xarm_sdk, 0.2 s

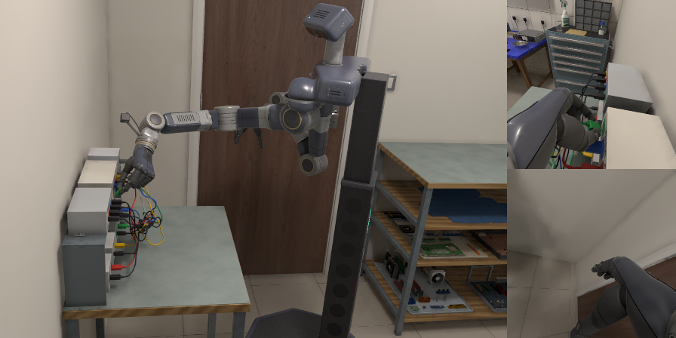R 390 -279 133, 0 0 -100, 100 0 0, 96, tips 15 -12 123, 21 106 124, 4 106 125, -13 107 122, -28 104 102. L 515 556 219, 40 53 -74, 80 -60 0, 4, tips 14 -36 124, 15 -63 125, 6 -45 62, -10 -43 56, -22 -42 51. Base. Camera -224 1760 834, 26 -90 -36, -95 -30 8
right.set_servo_cartesian([389.8, -279.3, 133.5, 179.9, -0.1, 90.0])
right.set_gripper_position(850)
right.move_thumb(14.9, -12.0, 123.1)
right.move_index(21.1, 105.7, 124.2)
right.move_middle(4.0, 106.3, 125.3)
right.move_ring(-12.5, 106.7, 121.6)
right.move_little(-28.2, 104.4, 102.2)
left.set_servo_cartesian([515.0, 556.3, 219.1, 179.8, -42.1, 53.2])
left.set_gripper_position(32)
left.move_thumb(14.2, -35.5, 123.9)
left.move_index(15.2, -62.9, 125.4)
left.move_middle(6.5, -45.4, 62.4)
left.move_ring(-10.4, -43.3, 55.7)
left.move_little(-22.2, -41.6, 50.7)
base.move(0.0, 0.0, 0.0)

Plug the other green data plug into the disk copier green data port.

right.set_servo_cartesian([389.9, -279.1, 133.5, 179.9, -0.1, 90.0])
left.set_servo_cartesian([517.7, 557.5, 218.6, 179.8, -42.1, 53.1])
left.set_gripper_position(0)
left.move_thumb(16.2, -49.6, 118.9)
left.move_index(17.2, -47.9, 120.4)
left.move_middle(6.4, -45.5, 62.4)
left.move_ring(-10.6, -43.6, 55.5)
left.move_little(-21.8, -41.6, 50.6)
base.move(-0.1, 0.0, 0.0)
